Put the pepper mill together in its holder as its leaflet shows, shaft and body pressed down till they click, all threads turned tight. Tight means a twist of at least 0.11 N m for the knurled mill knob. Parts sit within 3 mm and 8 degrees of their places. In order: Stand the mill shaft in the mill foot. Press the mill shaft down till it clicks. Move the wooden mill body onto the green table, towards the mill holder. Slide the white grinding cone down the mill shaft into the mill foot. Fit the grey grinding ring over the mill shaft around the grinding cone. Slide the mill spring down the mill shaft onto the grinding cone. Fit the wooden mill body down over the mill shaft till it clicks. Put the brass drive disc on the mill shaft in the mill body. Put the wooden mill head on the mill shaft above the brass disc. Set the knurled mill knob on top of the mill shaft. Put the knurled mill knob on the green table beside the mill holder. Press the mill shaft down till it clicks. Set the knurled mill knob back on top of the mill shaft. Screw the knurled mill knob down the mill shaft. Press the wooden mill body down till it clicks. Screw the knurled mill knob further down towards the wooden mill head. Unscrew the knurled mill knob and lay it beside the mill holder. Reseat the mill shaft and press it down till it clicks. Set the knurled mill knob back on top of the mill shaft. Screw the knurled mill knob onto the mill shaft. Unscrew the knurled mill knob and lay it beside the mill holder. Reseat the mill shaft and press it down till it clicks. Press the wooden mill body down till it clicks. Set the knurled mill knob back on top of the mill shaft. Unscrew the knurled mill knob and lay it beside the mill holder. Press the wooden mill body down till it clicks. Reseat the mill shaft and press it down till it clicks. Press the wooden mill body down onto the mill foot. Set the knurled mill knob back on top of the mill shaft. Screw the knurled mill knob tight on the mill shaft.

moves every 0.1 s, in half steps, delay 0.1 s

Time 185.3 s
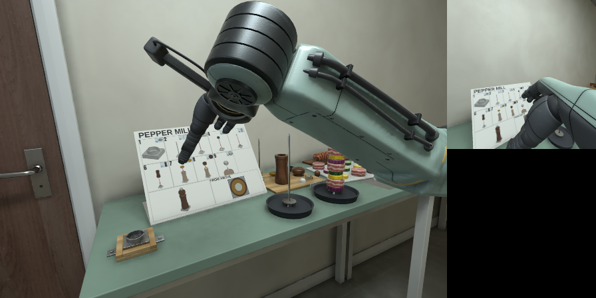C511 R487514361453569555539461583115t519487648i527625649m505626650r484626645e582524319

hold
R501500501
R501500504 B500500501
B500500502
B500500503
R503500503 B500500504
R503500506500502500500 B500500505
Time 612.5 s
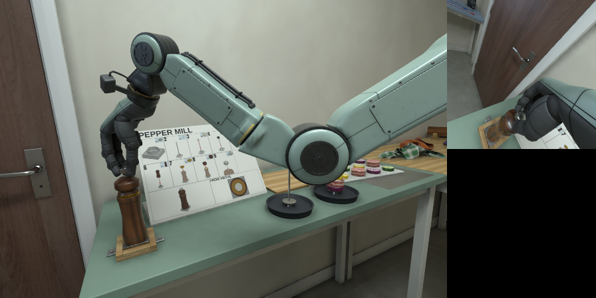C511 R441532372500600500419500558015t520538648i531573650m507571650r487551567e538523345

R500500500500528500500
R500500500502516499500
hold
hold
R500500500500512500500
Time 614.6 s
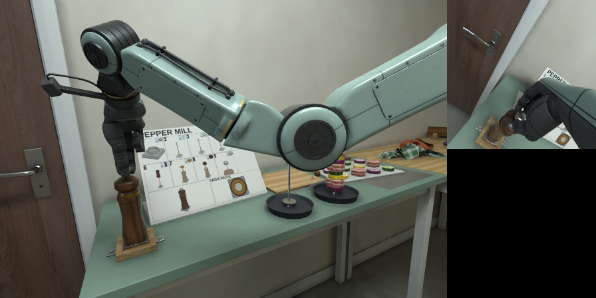C511 R441532371500600500465500594015t520538648i531573650m507571650r487551567e531514337

R500500500500512500500
R500500500500522500500
R500500500500526500500
R500500500500524500500
R500500500500514500500
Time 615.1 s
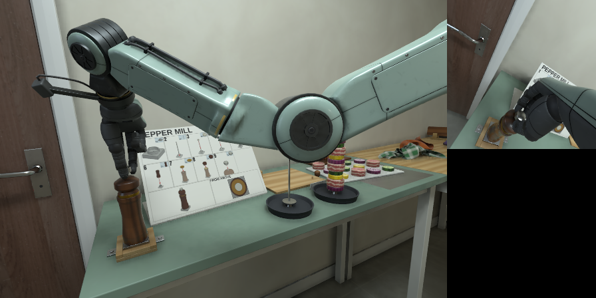C511 R441532371500600500481500598015t520538648i531573650m507571650r487551567e529510336

hold
hold
R499500498500512500500
R499500498500524500500
R500502500500526500500
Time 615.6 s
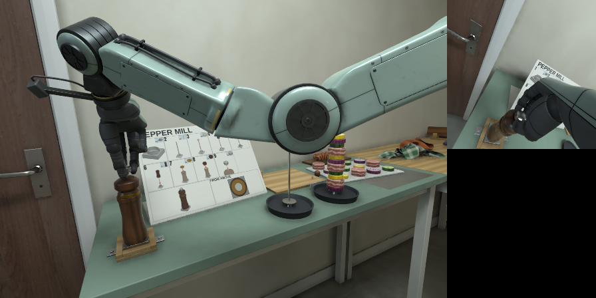C511 R441532371500600500491500600015t520538648i531573650m507571650r487551567e528507336

R500500500500524500500
R500500500500516500500
hold
hold
R500500500500510500500
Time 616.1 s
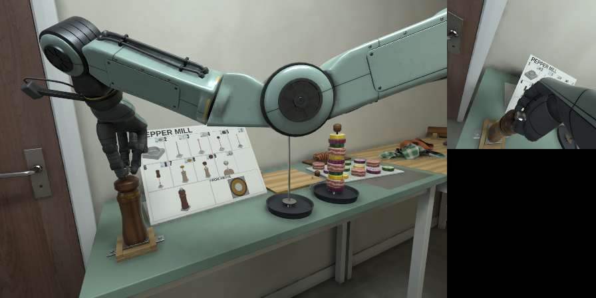C511 R440532371500600500506500600015t520538648i531573650m507571650r487551567e525500335

R500500500500520500500
R500500500500522500500
R500500500500520500500t500519494i498489497r500501500
R500500500500512500500
hold
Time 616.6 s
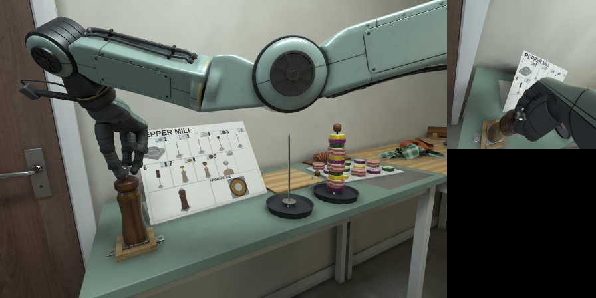C511 R440532371500600500523500597015t519538648i531573650m507571650r487552567e522490335

hold
hold
Rt501510497i499495498m500495498
Rt501500500i500500501m500499500
Rt500499500i500501500m500501500
Ri500501500
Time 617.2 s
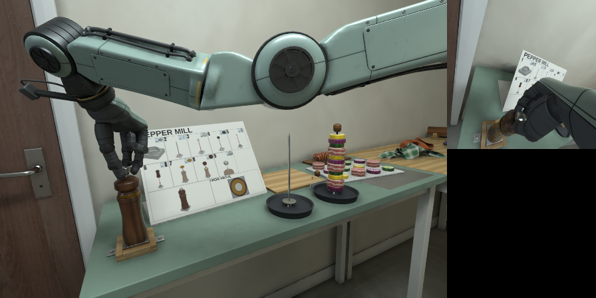C511 R440531371500600500523500597017t519536649i531573651m507572651r487552567e522490335

Rt500500499i500501499m500501499
Ri500501500m500501500
Rt500496500i500506500m500505500r500500501
Rt500491500i500509500m500511500r500498505
Rt500492501i500507500r500497508
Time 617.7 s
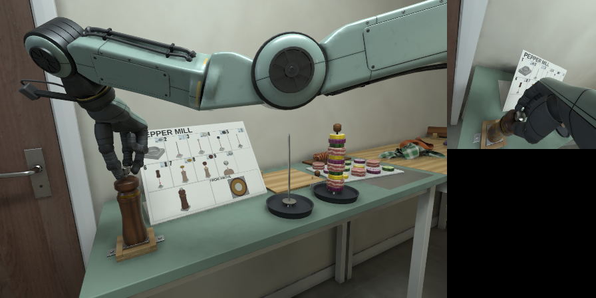C511 R440532371500600500523500597027t519532648i531579650m507578650r487551569e522490335

Rt500497501m501505500r500497508
Rt501501500r500499507
hold
Rr500500503
hold
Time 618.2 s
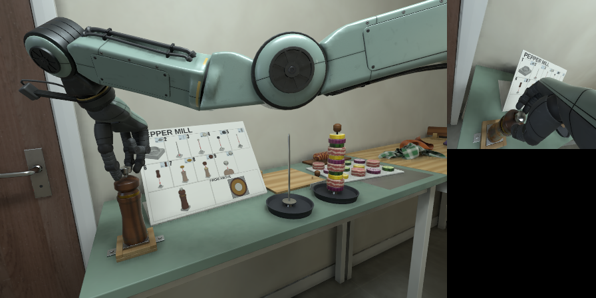C511 R440532371500600500523500597034t520530648i531583650m508583650r487548579e522490335

hold
R500500500499484498500
R500500500499466498500
R501502502500460500500
R501502502501460502500
R500502500500452500500
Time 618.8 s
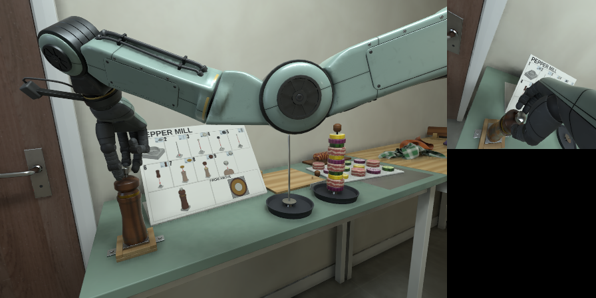C511 R440532371500600500499500600034t520530648i531583650m508583650r487548579e527504335

R502500499500442500500
R501500502498436501500
R501502502498430501500
R501500502500424500500
R501500502500418500500
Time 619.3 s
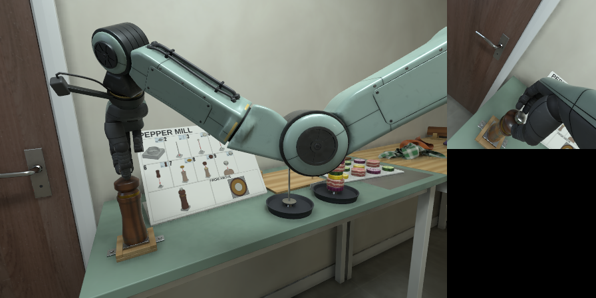C511 R441532371500600500448500585034t520530648i531583650m508583650r487548579e534518339

R498500501498414501500
R500500503497414500500
R500500503497414500500
R500500503497416500500
R500500500497416500500
